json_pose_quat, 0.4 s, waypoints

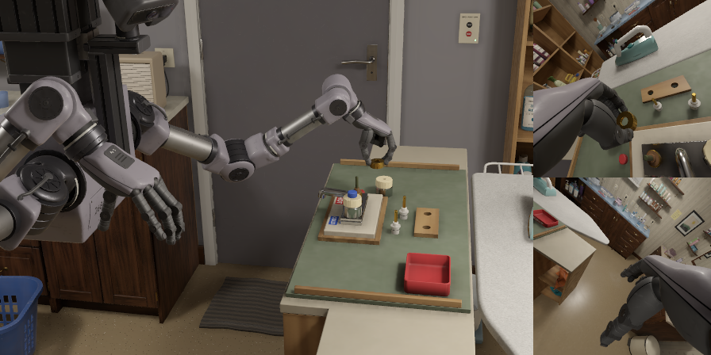R 305 -370 417, 0 0 -100, 100 0 0, 96, tips 15 -12 123, 26 105 124, 5 106 125, -16 106 122, -40 102 103. L 586 565 160, 1 0 -100, -93 -36 0, 29, tips 15 -25 124, 22 -69 125, 5 -68 125, -12 -42 56, -28 -40 51. Base. Camera 728 -1313 927, -21 89 -40, 98 21 -4
{"right": {"position": [0.305, -0.370, 0.417], "rotation": [0.001, 0.707, 0.707, 0.000], "gripper": 0.096, "thumb": [0.015, -0.012, 0.123], "index": [0.026, 0.105, 0.124], "middle": [0.005, 0.106, 0.125], "ring": [-0.016, 0.106, 0.122], "little": [-0.040, 0.102, 0.103]}, "left": {"position": [0.586, 0.565, 0.160], "rotation": [0.000, 0.825, -0.565, 0.004], "gripper": 0.029, "thumb": [0.015, -0.025, 0.124], "index": [0.022, -0.069, 0.125], "middle": [0.005, -0.068, 0.125], "ring": [-0.012, -0.042, 0.056], "little": [-0.028, -0.040, 0.051]}, "base": [0.000, 0.000, 0.000]}

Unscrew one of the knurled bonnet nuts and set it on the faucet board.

{"right": {"position": [0.305, -0.370, 0.416], "rotation": [0.000, 0.707, 0.707, 0.000]}, "left": {"position": [0.655, 0.580, 0.110], "rotation": [-0.002, 0.861, -0.508, -0.003], "gripper": 0.014, "thumb": [0.018, -0.051, 0.115], "index": [0.022, -0.056, 0.121], "middle": [0.005, -0.056, 0.120], "little": [-0.027, -0.039, 0.052]}}
